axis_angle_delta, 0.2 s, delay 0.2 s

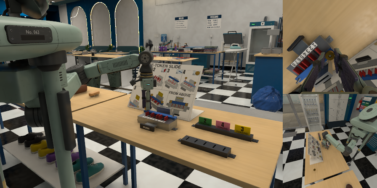R 632 -275 76, 0 0 -100, 92 39 0, 25. Base. Camera -380 -508 415, 94 24 -26, 24 -97 -3

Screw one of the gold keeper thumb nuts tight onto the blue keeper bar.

rotation: 0.99 0.16 0.00 0.5; gripper: 4.0
base: 0.0 0.0 0.0
